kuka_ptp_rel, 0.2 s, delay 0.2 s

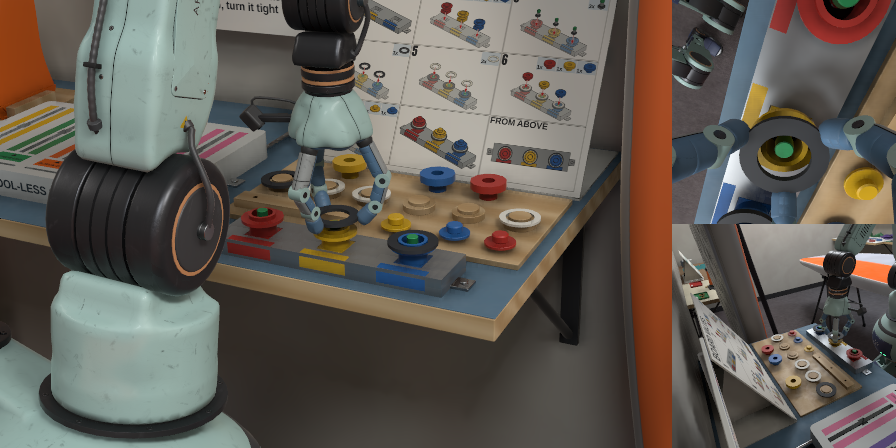R joints -18 2 130 -5 38 17, 305 105 914, 0 0 -100, 100 9 0, 51, tips 0 -33 146, 29 17 146, -29 17 146. Torso joints 212. Camera -546 -739 1431, 65 64 -41, 69 -72 -4

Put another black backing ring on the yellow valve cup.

PTP_REL {A1 0.04, A2 0.56, A3 0.25, A4 -0.08, A5 -0.81, A6 0.06}
GRIP(36.0)
